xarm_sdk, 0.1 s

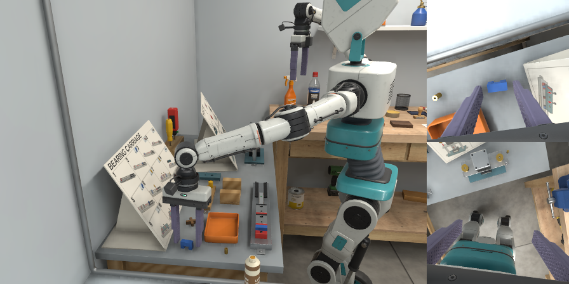R 302 -37 387, 0 0 -100, 0 -100 0, 128. L 340 755 23, -2 7 -100, 96 27 0, 56. Base. Camera -161 1408 623, 50 -80 -34, -85 -52 -2
right.set_servo_cartesian([302.1, -37.5, 386.9, -179.9, 0.0, 0.0])
right.set_gripper_position(850)
left.set_servo_cartesian([339.9, 754.7, 22.8, -180.0, -4.1, 105.5])
left.set_gripper_position(371)
base.move(0.0, 0.0, 0.0)

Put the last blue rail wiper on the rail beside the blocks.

left.set_servo_cartesian([339.8, 754.7, 22.5, -180.0, -4.1, 105.5])
left.set_gripper_position(105)
